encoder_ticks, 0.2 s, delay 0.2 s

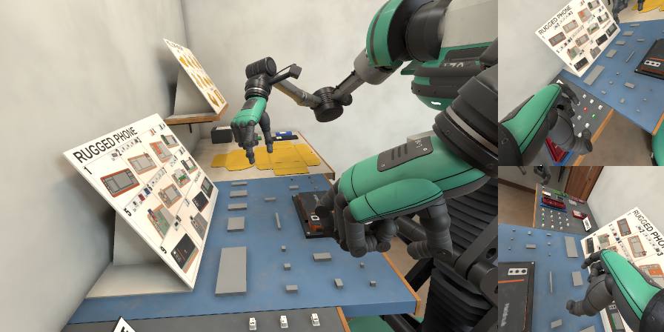R joints 21 50 -10 120 72 -81 -5, 431 -201 167, -11 11 -99, 74 67 -1, 47, tips 15 4 123, 15 90 124, 6 44 74, -10 40 66, -22 39 59. L joints 19 48 -8 121 71 -81 -4, 427 199 166, -11 -12 -99, -75 66 0, 36, tips 15 -12 112, 15 -82 113, 7 -43 75, -10 -40 66, -21 -39 60. Torso joints 285. Base. Camera 604 399 349, -22 -92 -32, -96 25 -8
2286,2616,1935,3410,2873,1130,1990,47,15,4,123,15,90,124,6,44,74,-10,40,66,-22,39,59,2263,2599,1957,3426,2854,1122,1997,36,15,-12,112,15,-82,113,7,-43,75,-10,-40,66,-21,-39,60,285,0,0,2048

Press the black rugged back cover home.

done
